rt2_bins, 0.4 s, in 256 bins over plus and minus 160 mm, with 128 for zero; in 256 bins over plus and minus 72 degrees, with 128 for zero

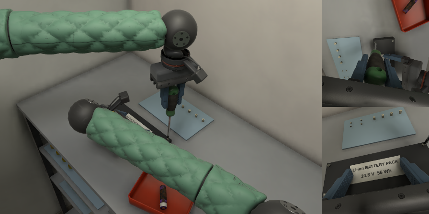R 826 -85 56, 61 -45 -65, -60 -80 0, 100. L 791 -199 198, 0 0 -100, -56 83 0, 32. Base. Camera 208 -237 698, 74 8 -67, 14 -99 4

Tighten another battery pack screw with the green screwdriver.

0 128 128 128 128 128 128 23 129 129 128 128 128 211 254 128 128 128
